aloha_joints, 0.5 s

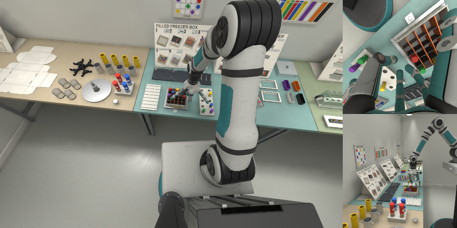R joints -5 32 118 1 31 14, 513 41 91, -2 1 -100, 99 -17 -2, 26, tips 0 -21 146, 112 -36 129, 12 17 147, -13 17 147, -112 -37 130. Torso joints 779. Base. Camera 6 185 855, 45 -2 -89, -5 -100 0
[-0.082, 0.564, 2.055, 0.019, 0.540, 0.238, 0.17, 0.000, -0.021, 0.146, 0.112, -0.036, 0.129, 0.012, 0.017, 0.147, -0.013, 0.017, 0.147, -0.112, -0.037, 0.130, 0.779, 0.000, 0.000, 0.000]

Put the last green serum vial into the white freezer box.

[0.106, 0.460, 2.289, 0.004, 0.393, 0.061, 0.17, 0.000, -0.022, 0.146, 0.113, -0.036, 0.129, 0.012, 0.016, 0.147, -0.012, 0.017, 0.147, -0.112, -0.037, 0.130, 0.779, 0.000, 0.000, 0.000]
